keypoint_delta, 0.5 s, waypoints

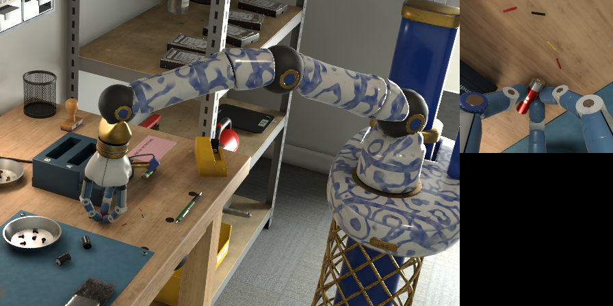R -165 852 1304, -9 99 4, -12 3 -99, 11, tips 0 -20 147, 11 7 146, -7 5 147. Camera 870, 5 46 88, 99 -11 0

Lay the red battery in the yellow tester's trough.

R500489500499499489501499511t500508496i492495495m510493493
